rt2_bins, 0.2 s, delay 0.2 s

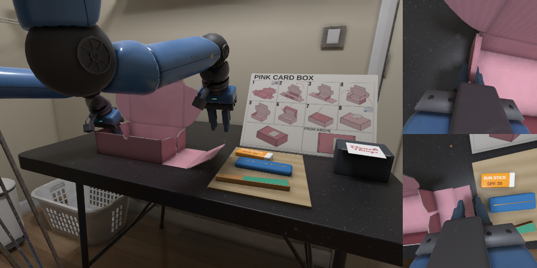R 507 -295 113, 44 1 -90, 0 -100 -1, 28. L 508 91 26, 49 1 -87, 1 -100 0, 13. Base. Camera -118 -476 259, 90 35 -26, 36 -93 1

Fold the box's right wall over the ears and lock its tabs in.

0 128 121 119 128 128 128 179 128 128 128 128 128 128 229 128 128 128
